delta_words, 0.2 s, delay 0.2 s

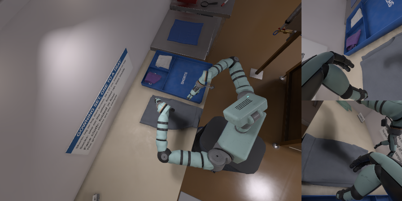R 230 1056 467, 0 100 0, -81 0 -58, 57, tips 12 4 104, 18 74 105, 3 74 105. L -46 1057 399, -22 98 -4, 22 1 -98, 57, tips 13 -5 105, 18 -74 105, 3 -74 106. Base. Camera 1213, -9 92 39, 100 10 0

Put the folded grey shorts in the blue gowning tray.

R left 48 down 16 away 4 cw 13 open 3t500498500i500500500m500502500 L right 13 down 19 near 32 tipaway 1 ccw 13 tipright 3 open 4t500502500i500498500m500498500 B500500500
